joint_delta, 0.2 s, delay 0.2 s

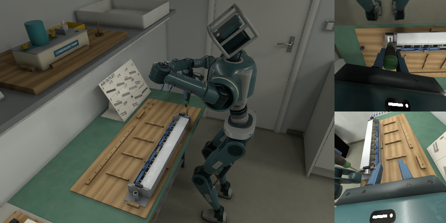R joints 53 42 -56 106 -75 56 -44, 440 -19 1016, 0 87 -50, 100 0 0, 44. L joints 116 22 -100 129 110 -75 87, 269 40 1040, -2 1 -100, 25 97 0, 29. Torso joints 418. Base. Camera -116 1262 1828, 32 -75 -58, -93 -37 -3

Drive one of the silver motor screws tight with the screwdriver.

R501500501501500501501500 L575491441509536569995471 T499 B500500500
